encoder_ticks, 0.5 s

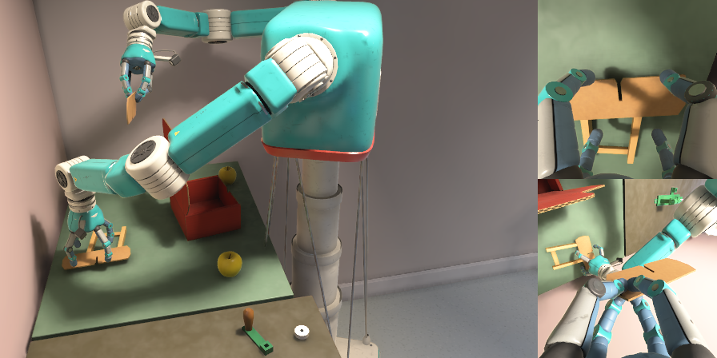R joints 83 16 -57 77 99 -66 5, 434 149 392, -12 66 -74, 45 70 56, 1, tips 0 -7 122, 7 0 123, 0 8 123, -7 0 123. L joints 48 33 -54 57 61 -74 -82, 530 293 37, 0 0 -100, 34 94 0, 95, tips 0 54 123, 54 0 123, 0 -54 123, -54 0 123. Torso joints 563. Base. Camera -93 1146 733, 18 -87 -46, -98 -20 0
2998,2232,1395,2919,3177,1302,2109,1,0,-7,122,7,0,123,0,8,123,-7,0,123,2591,2426,1430,2698,2739,1201,1112,95,0,54,123,54,0,123,0,-54,123,-54,0,123,563,0,0,2048

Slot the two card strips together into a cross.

2998,2232,1395,2919,3177,1303,2109,0,0,13,107,-22,0,97,-1,-22,97,22,0,100,2577,2413,1436,2667,2734,1225,1131,96,0,55,123,54,0,123,0,-55,123,-54,0,123,563,0,0,2048
